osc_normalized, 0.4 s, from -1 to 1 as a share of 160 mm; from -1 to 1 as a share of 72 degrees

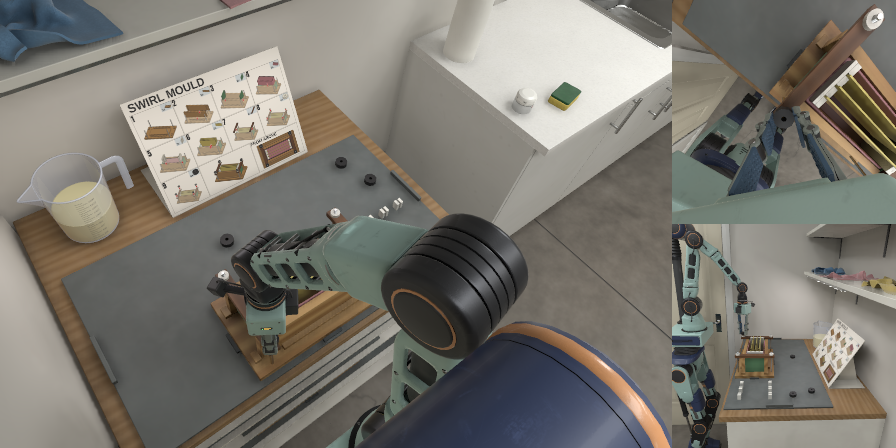R 319 53 168, 0 -1 -100, 84 -54 0, 30. Base. Camera -1 222 1052, 42 -39 -82, -60 -80 8

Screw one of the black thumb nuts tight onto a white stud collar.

[0.004, -0.005, -0.001, 0.004, -0.002, -0.650, 1.00, 0.000, 0.000, 0.000]
